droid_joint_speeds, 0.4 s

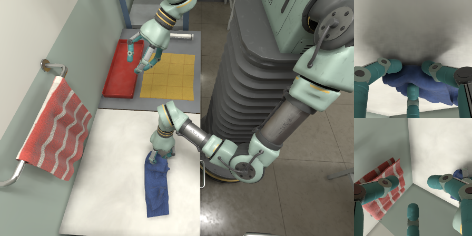R joints 106 9 -117 117 -155 68 140, 507 79 1100, 58 34 -74, -77 54 -34, 47, tips 0 -31 147, 27 16 147, -27 16 147. L joints 19 29 -39 98 51 -117 70, 455 295 800, 22 32 -92, -97 12 -19, 34, tips 0 23 146, 23 -13 146, -22 -13 147. Torso joints 500. Base. Camera 371 530 1556, 1 -48 -88, -100 -1 -1

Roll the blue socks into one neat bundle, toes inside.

[0.00, 0.00, 0.00, 0.00, 0.00, 0.00, 0.00, 0.67, 0.000, 0.000, 0.000, 0.000, 0.000, 0.000, 0.000, 0.000, 0.000, -0.03, -0.03, -0.11, 0.00, -0.32, 0.02, 0.08, 0.93, 0.000, -0.013, -0.001, -0.006, 0.004, -0.001, 0.011, 0.007, -0.001, 0.000, 0.000, 0.000, 0.000]
